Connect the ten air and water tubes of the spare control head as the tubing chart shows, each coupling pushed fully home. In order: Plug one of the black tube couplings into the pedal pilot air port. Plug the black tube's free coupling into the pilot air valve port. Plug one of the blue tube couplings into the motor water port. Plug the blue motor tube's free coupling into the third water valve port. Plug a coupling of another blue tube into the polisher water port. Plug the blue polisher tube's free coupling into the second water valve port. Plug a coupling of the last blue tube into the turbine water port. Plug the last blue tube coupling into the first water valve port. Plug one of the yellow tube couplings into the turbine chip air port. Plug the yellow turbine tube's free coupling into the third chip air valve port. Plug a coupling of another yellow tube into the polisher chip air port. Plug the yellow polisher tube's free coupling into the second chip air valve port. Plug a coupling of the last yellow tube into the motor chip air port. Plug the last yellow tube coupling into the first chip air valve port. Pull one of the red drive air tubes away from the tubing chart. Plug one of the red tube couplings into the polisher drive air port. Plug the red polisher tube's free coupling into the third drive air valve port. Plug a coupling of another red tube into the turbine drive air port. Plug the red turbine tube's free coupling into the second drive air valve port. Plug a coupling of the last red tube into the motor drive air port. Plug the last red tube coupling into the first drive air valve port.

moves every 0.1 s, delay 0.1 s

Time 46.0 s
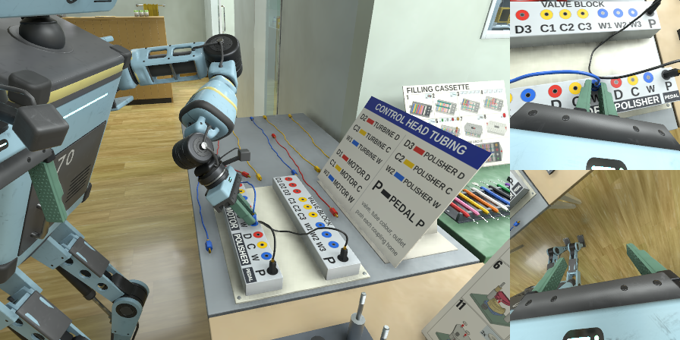C528 R442555309500600500493500400110e392537263 L498618410560580495491501400014e477536478

L500500500500500500509
hold
hold
L499500500
L494492500
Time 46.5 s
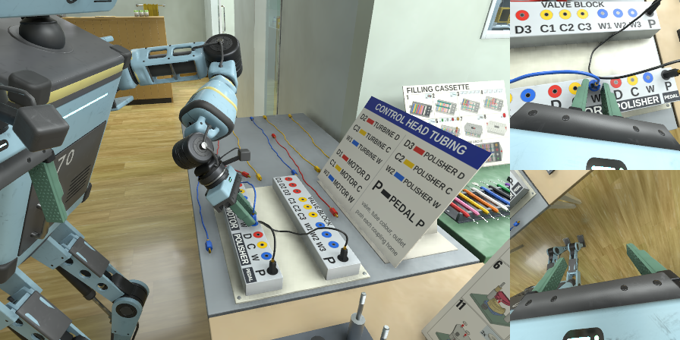C528 R442555309500600500493500400110e392537263 L498618410560580495491501400023e477536478

L487481501
L482469505500503504500
Re500500500 L480461511501507510500e489466527
L482462527503512516500
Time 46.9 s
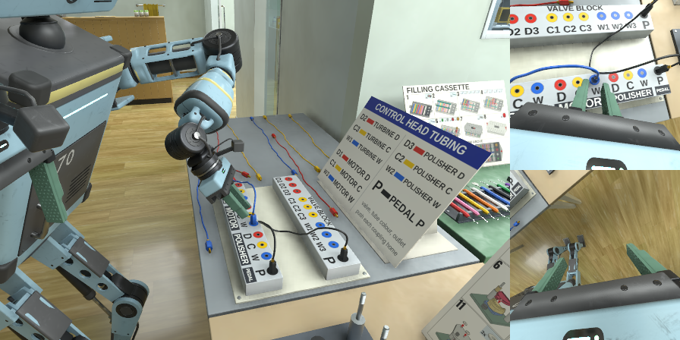C528 R442555309500600500493500400110e392537263 L493611410558581494489501401023e476531481

L484469542505515521500
L484480553507516524500
L484491556508517525500
L483499557510518525500
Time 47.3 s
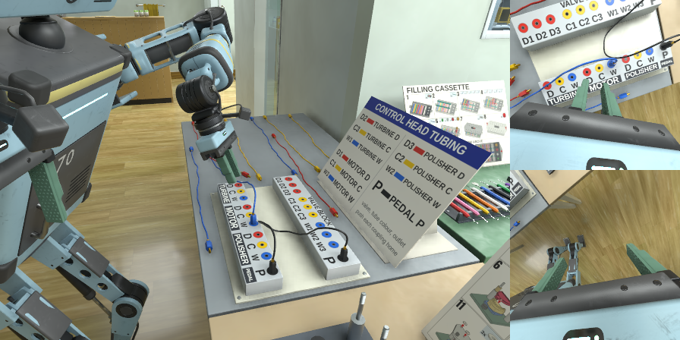C528 R442555309500600500493500400110e392537263 L486597426533594491470502405023e466520504

L483502557511519525500e481506532
L483504556513519525500e487504520
L484504555515518524500
L484504556517518523500
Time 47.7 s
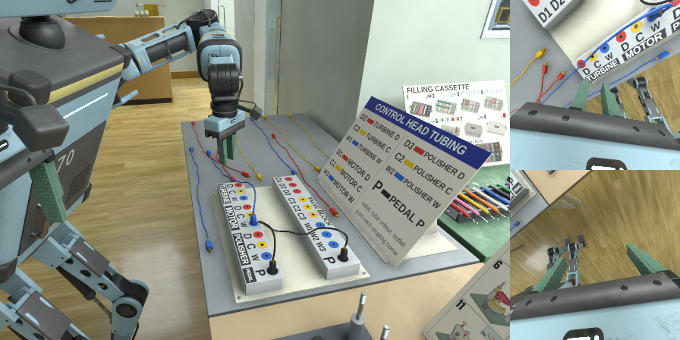C528 R442555309500600500493500400110e392537263 L479598450497600503445501417023e458522519

L483504557519519521500
L483505557520519519500e500503501
L483507556521518518500e502503499
L483512556522517516500e504506497
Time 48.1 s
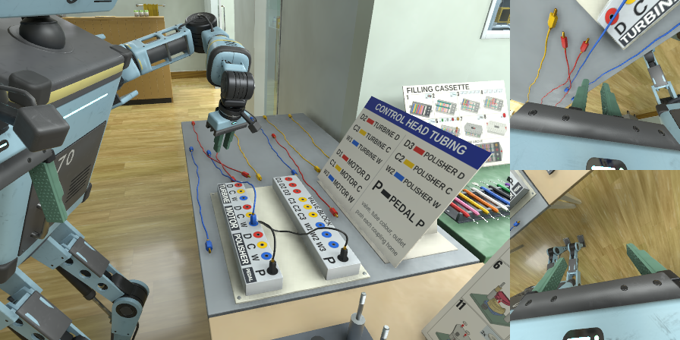C528 R442555309500600500493500400110e392537263 L472599474473591532424501435023e457524522

L483519556522517515500e505511498
L485526551521516512500e508517496
L487530543518514509500e510520494
L490530533513511506500
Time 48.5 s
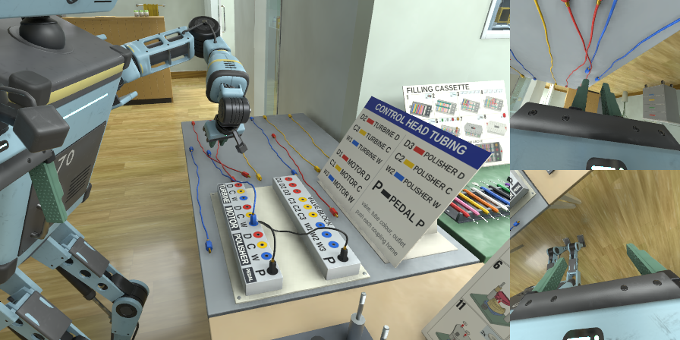C528 R442555309500600500493500400110e392537263 L466607497468569565411500455023e458529522

L492526524508507504500
L495516514504503502500
L498506505502501500500
hold
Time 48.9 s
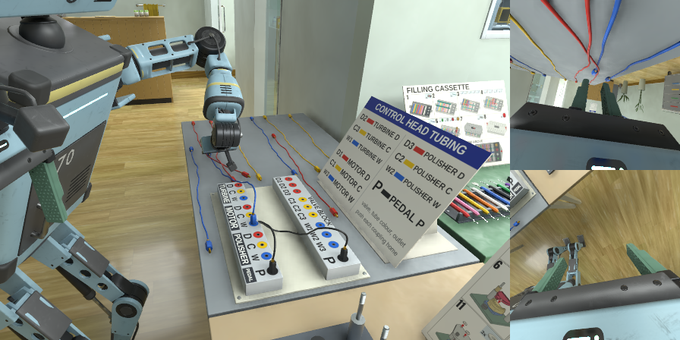C528 R442555309500600500493500400110e392537263 L462617508472558577406500465023e461535521

hold
L495502510
L489503521499501500500
L484505531499502500500e476503528
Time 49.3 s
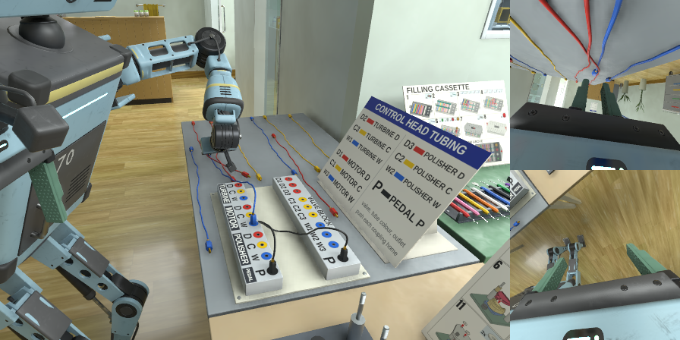C528 R442555309500600500493500400110e392537263 L462618509472557577406500466023e460536522

L481506537500502500500e467511535
L479507541500502500500e455518542
L478508541500503500500e447523542
L480512538e450525533
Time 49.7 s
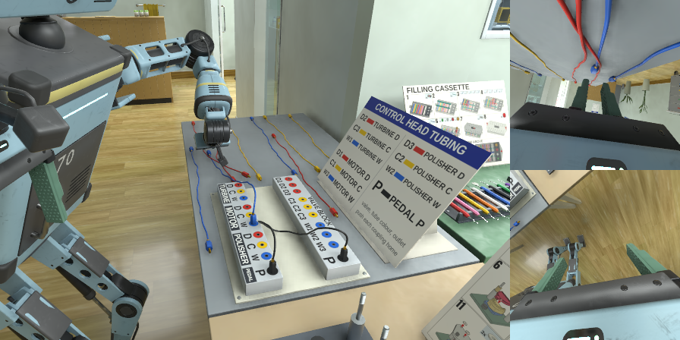C528 R442555309500600500493500400110e392537263 L454621524474558577405500468023e446540536

L484515532501502500500e460522522
L491513521e475515512
L496509511e489507505
L499508504e497506501
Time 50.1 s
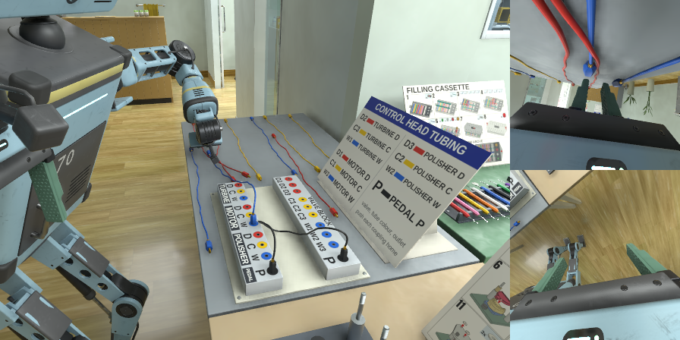C528 R442555309500600500493500400110e392537263 L448626538476557578404500471023e429548547

L500507502
L499504501
hold
hold
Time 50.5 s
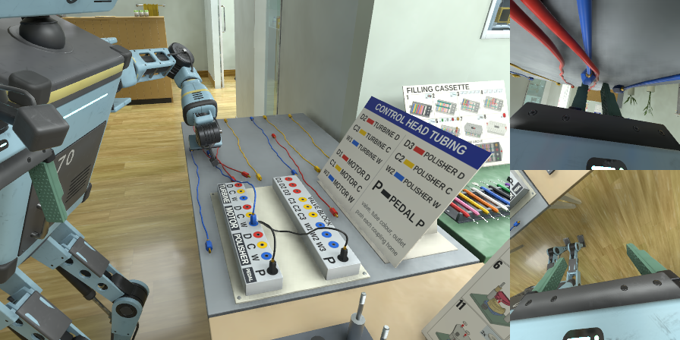C528 R442555309500600500493500400110e392537263 L447629539476557579404500471023e428550548

hold
L500501500
L500501500500500500477e499503500
L500501500e498503501
hold
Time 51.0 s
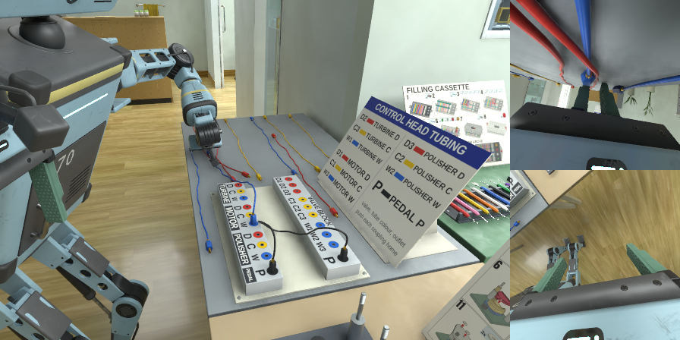C528 R442555309500600500493500400110e392537263 L447629539477557579404500471012e428551548

hold
L500499501
L501492501
L504483502e487500505
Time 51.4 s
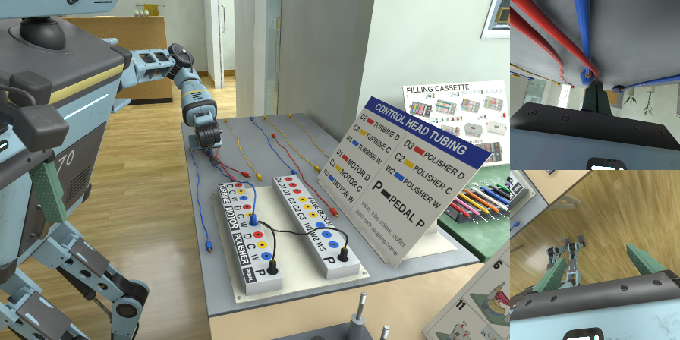C528 R442555309500600500493500400110e392537263 L447628539476557579404500471001e427551548

L511477506
L518479511
L523493514
L523509514
